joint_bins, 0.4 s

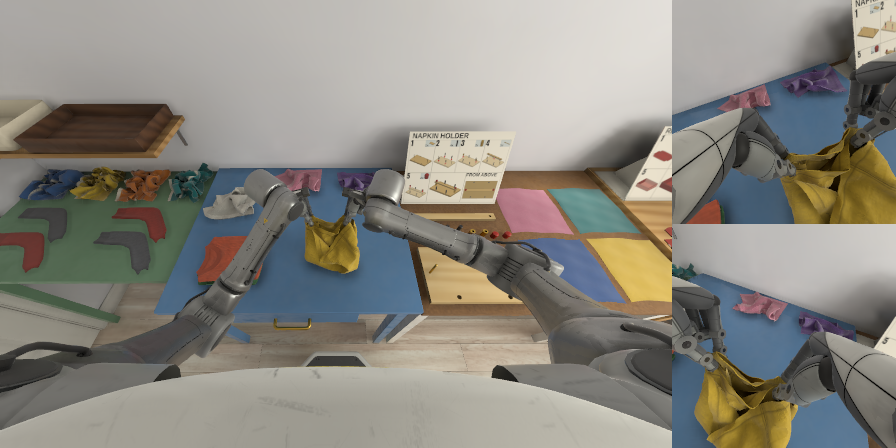R joints 37 33 -55 114 32 -78 80, 570 -33 939, -22 34 -91, 97 1 -23, 0, tips 17 42 136, 18 57 136, 7 49 68, -11 47 60. L joints 20 13 -25 114 20 -94 49, 570 85 938, -21 -34 -92, -97 -1 23, 0, tips 17 -41 136, 20 -58 137, 7 -48 68, -11 -47 60. Torso joints 840. Base. Head 0 54. Camera 128 0 1529, 58 0 -81, 0 -100 0

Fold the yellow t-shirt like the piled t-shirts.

144 120 133 88 168 132 110 1 128 128 128 128 128 128 128 128 128 128 128 128 150 129 132 88 154 127 128 1 128 128 128 128 128 128 128 128 128 128 128 128 128 128 128 128 128 128
